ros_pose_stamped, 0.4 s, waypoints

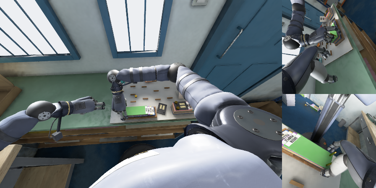R 383 -36 58, -3 -8 -100, -95 31 0, 72, tips 15 3 125, 24 90 126, 6 90 125, -10 41 62, -22 39 56. L 437 119 109, 38 -11 -92, 10 99 -8, 72, tips 15 -3 124, 24 -90 125, 6 -90 126, -10 -40 66, -21 -39 60. Base. Head -23 55. Camera 117 -28 597, 53 -22 -82, -39 -92 0
right_pose: {position: {x: 0.3829, y: -0.0359, z: 0.0579}, orientation: {x: 0.586, y: -0.809, z: 0.026, w: 0.034}}
right_gripper: {position: 0.0721}
right_thumb: {thumb_x: 0.0150, thumb_y: 0.0027, thumb_z: 0.1246}
right_index: {index_x: 0.0243, index_y: 0.0899, index_z: 0.1255}
right_middle: {middle_x: 0.0061, middle_y: 0.0897, middle_z: 0.1255}
right_ring: {ring_x: -0.0098, ring_y: 0.0411, ring_z: 0.0621}
right_little: {little_x: -0.0217, little_y: 0.0391, little_z: 0.0557}
left_pose: {position: {x: 0.4373, y: 0.1193, z: 0.1089}, orientation: {x: 0.040, y: 0.979, z: -0.048, w: 0.195}}
left_gripper: {position: 0.0716}
left_thumb: {thumb_x: 0.0145, thumb_y: -0.0031, thumb_z: 0.1244}
left_index: {index_x: 0.0238, index_y: -0.0895, index_z: 0.1253}
left_middle: {middle_x: 0.0061, middle_y: -0.0898, middle_z: 0.1255}
left_ring: {ring_x: -0.0098, ring_y: -0.0401, ring_z: 0.0658}
left_little: {little_x: -0.0215, little_y: -0.0387, little_z: 0.0597}
base: {forward: 0.0000, left: 0.0000, turn_left: 0.000}
head: {pan: -0.399, tilt: 0.958}

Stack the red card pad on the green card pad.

right_pose: {position: {x: 0.3879, y: -0.0465, z: 0.1288}, orientation: {x: 0.552, y: -0.833, z: 0.031, w: 0.028}}
right_gripper: {position: 0.0717}
right_thumb: {thumb_x: 0.0148, thumb_y: 0.0034, thumb_z: 0.1246}
right_index: {index_x: 0.0242, index_y: 0.0895, index_z: 0.1255}
right_middle: {middle_x: 0.0060, middle_y: 0.0900, middle_z: 0.1255}
right_ring: {ring_x: -0.0098, ring_y: 0.0406, ring_z: 0.0654}
right_little: {little_x: -0.0216, little_y: 0.0392, little_z: 0.0593}
left_thumb: {thumb_x: 0.0146, thumb_y: -0.0034, thumb_z: 0.1244}
left_index: {index_x: 0.0237, index_y: -0.0896, index_z: 0.1253}
left_middle: {middle_x: 0.0060, middle_y: -0.0899, middle_z: 0.1255}
left_ring: {ring_x: -0.0098, ring_y: -0.0401, ring_z: 0.0655}
left_little: {little_x: -0.0213, little_y: -0.0387, little_z: 0.0597}
base: {forward: 0.0000, left: 0.0000, turn_left: -0.001}
